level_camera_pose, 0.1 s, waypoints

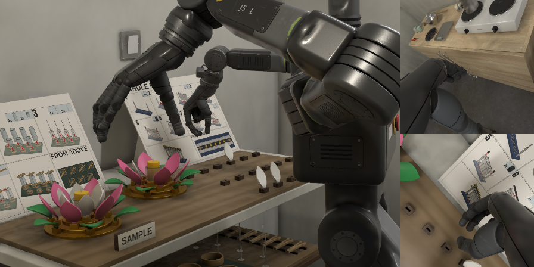R -3 373 1965, 24 96 -11, -87 26 41, 15, tips 15 32 124, 24 62 126, 6 62 126, -10 40 66, -22 39 59. L -95 187 1003, 0 100 0, 99 0 17, 96, tips 15 12 123, 21 -106 124, 4 -106 125, -13 -107 122, -28 -104 102. Base. Camera 504, 0 19 98, 100 3 0
R499593741524596489413526541015t500500500i500500500m500500500r500500500l500500500 L476547501500600500599500517096t500500500i500500500m500500500r500500500l500500500 B500500500

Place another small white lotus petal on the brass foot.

R511594756522596484422528556015t500499500i500499500m501500500r500499500l501501499 L476547501500600500599500516096
